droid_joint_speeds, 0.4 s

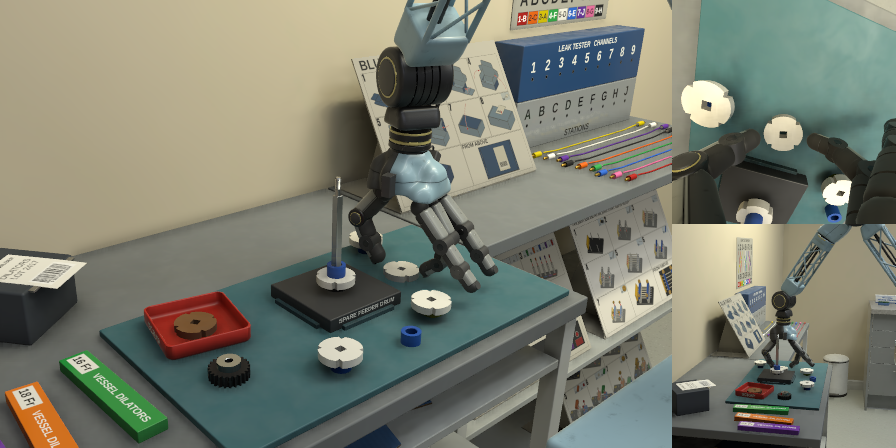R joints 1 31 -10 115 10 34 146, 637 -91 33, 0 1 -100, -96 -29 0, 59, tips 0 -42 167, 30 125 157, 0 40 169, -30 123 158. Torso joints 502. Camera -60 639 505, 70 -60 -38, -65 -76 2

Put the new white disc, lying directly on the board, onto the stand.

[0.05, 0.04, 0.05, 0.00, -0.03, -0.05, 0.02, 0.61, 0.000, 0.000, 0.000, 0.000, 0.000, 0.000, 0.000, 0.000, 0.000, 0.000, 0.000, 0.000, 0.000]
